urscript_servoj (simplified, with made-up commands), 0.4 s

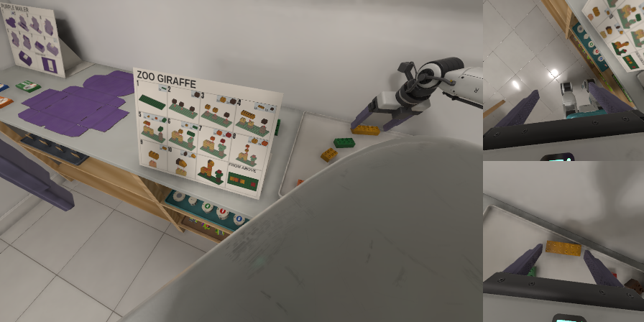R joints 95 115 -106 87 -99 59 19, 258 -747 46, 26 -25 -93, -69 -73 0, 107. L joints 120 39 -87 114 121 -100 78, 346 139 295, 0 0 -100, 0 -100 0, 128. Torso joints 337. Base. Head -37 52. Camera 130 -46 499, 49 -37 -78, -60 -80 0
right: servoj([1.6653, 2.0017, -1.8450, 1.5175, -1.7208, 1.0347, 0.3262])
right: rq_move(43)
left: servoj([2.1008, 0.6850, -1.5184, 1.9827, 2.1103, -1.7487, 1.3580])
left: rq_move(0)
set_torso([0.337])
set_base([0.000, 0.000, 0.0000])
set_head([-0.6481, 0.9015])

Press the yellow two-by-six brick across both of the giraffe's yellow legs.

right: servoj([1.6578, 1.9893, -1.8971, 1.5043, -1.7146, 0.9755, 0.3338])
set_head([-0.6468, 0.9014])
